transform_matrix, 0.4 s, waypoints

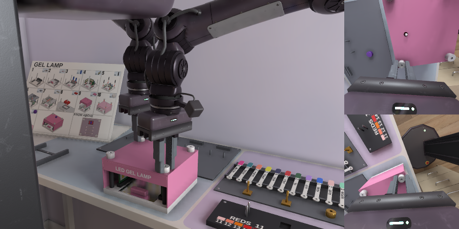R 236 -1 103, 0 2 -100, -99 15 1, 19. L 337 169 103, 0 0 -100, -100 7 0, 18. Base. Camera -205 -376 375, 75 61 -27, 63 -78 1
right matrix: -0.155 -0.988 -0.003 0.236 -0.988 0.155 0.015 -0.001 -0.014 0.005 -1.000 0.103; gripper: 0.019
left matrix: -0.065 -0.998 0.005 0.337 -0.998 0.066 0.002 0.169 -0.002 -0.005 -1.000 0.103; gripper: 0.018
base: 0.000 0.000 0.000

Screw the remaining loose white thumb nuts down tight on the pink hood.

right matrix: -0.294 -0.956 0.006 0.236 -0.956 0.294 0.019 -0.001 -0.020 0.000 -1.000 0.105; gripper: 0.000
left matrix: -0.206 -0.979 0.004 0.337 -0.979 0.206 0.000 0.170 -0.001 -0.004 -1.000 0.104; gripper: 0.000
